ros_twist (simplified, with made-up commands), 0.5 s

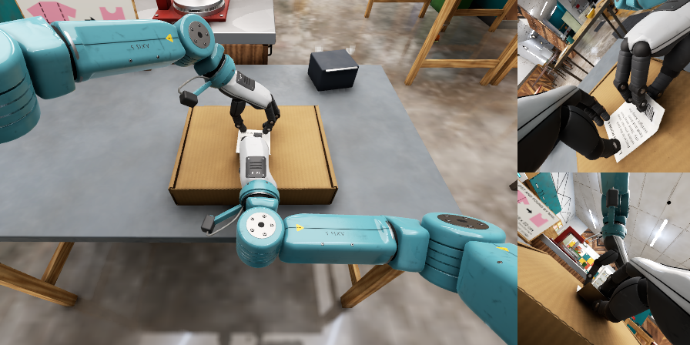R 540 13 83, 74 -1 -67, 67 0 74, 0, tips 16 40 123, 22 51 125, 5 51 124. L 612 10 90, 9 -2 -100, -1 100 -2, 35, tips 15 -22 124, 21 -72 125, 4 -72 125. Base. Head 0 52. Camera 171 0 486, 62 0 -79, 0 -100 0

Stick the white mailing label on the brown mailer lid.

right_twist: {linear: {x: 0.000, y: 0.000, z: 0.000}, angular: {x: 0.00, y: 0.00, z: 0.00}}
right_gripper: {position: 0.000}
right_thumb: {thumb_x: 0.000, thumb_y: 0.000, thumb_z: 0.000}
right_index: {index_x: 0.000, index_y: 0.000, index_z: 0.000}
right_middle: {middle_x: 0.000, middle_y: 0.000, middle_z: 0.000}
left_twist: {linear: {x: -0.001, y: 0.000, z: -0.020}, angular: {x: 0.00, y: 0.00, z: 0.00}}
left_gripper: {position: 0.035}
left_thumb: {thumb_x: 0.000, thumb_y: 0.000, thumb_z: 0.000}
left_index: {index_x: 0.000, index_y: 0.000, index_z: 0.000}
left_middle: {middle_x: 0.000, middle_y: 0.000, middle_z: 0.000}
cmd_vel: {linear: {x: 0.000, y: 0.000}, angular: {z: 0.000}}
head: {pan: 0.00, tilt: 0.00}
